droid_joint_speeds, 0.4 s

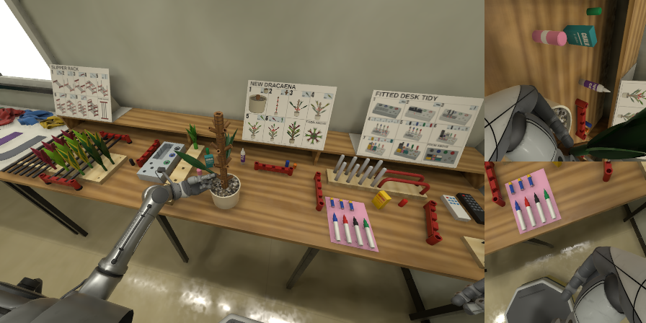R joints 33 122 -74 123 -48 45 -139, 297 -391 269, -35 75 -55, 47 -37 -80, 14, tips 15 29 134, 16 72 136, 7 47 80, -11 44 71. L joints -1 26 -1 111 72 -48 105, 603 244 152, 45 -85 25, -54 -4 84, 7, tips 15 -30 135, 18 -58 134, 7 -49 68, -11 -46 59. Torso joints 750. Base. Camera 133 18 714, 71 16 -69, 22 -98 0

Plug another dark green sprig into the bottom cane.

[0.00, 0.00, 0.00, 0.00, 0.00, 0.00, 0.00, 0.86, 0.000, 0.000, 0.000, 0.000, 0.000, 0.000, 0.000, 0.000, 0.000, 0.000, 0.000, 0.000, 0.00, 0.00, 0.00, 0.00, 0.00, 0.00, 0.00, 0.82, -0.004, 0.024, 0.000, -0.005, -0.042, 0.003, 0.000, 0.003, 0.013, 0.000, 0.004, 0.010, 0.000, 0.000, 0.000, 0.000]
